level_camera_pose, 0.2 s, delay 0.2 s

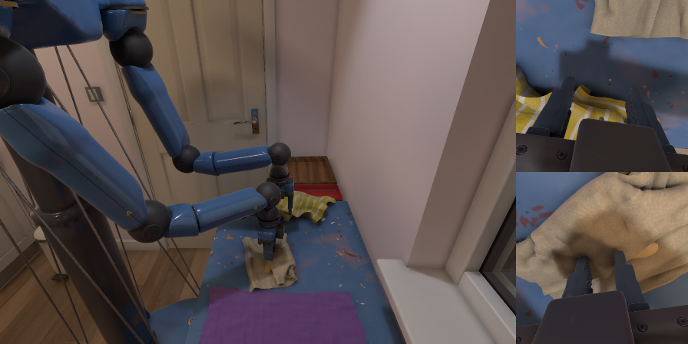R 8 655 640, 0 100 0, -26 0 -97, 28. L 52 597 787, 0 100 0, -100 0 9, 60. Base. Camera 1504, -2 48 87, 100 5 0
R502664410500600500474500403028 L513649447500600500400500509060 B500500500

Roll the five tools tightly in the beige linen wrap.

hold
